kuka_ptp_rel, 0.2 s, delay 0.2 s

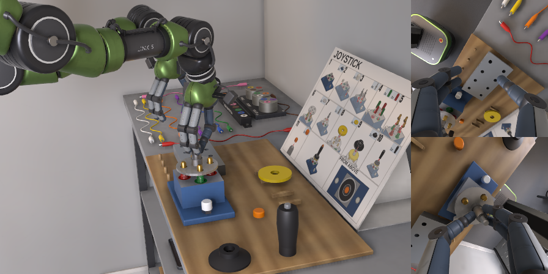R joints -34 45 41 4 -63 169, 605 135 139, -21 -21 -95, -69 -66 30, 10, tips 0 -15 144, 12 13 146, -12 13 146. L joints 15 16 88 -10 -69 -164, 595 371 142, -6 -3 -100, 86 50 -7, 63, tips 0 41 145, 12 -39 147, -12 -40 147. Torso joints 776. Base. Camera 395 -940 601, 19 91 -37, 97 -23 -6

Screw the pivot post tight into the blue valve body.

R: PTP_REL {A1 -0.01, A2 -0.05, A3 0.03, A4 2.51, A5 -0.65, A6 -6.77}
R: GRIP(16.8)
R: SET_thumb({thumb_x 0.0, thumb_y -2.8, thumb_z -0.9})
R: SET_index({index_x 0.0, index_y 2.4, index_z -0.2})
R: SET_middle({middle_x 0.0, middle_y 2.5, middle_z -0.6})
L: GRIP(63.7)
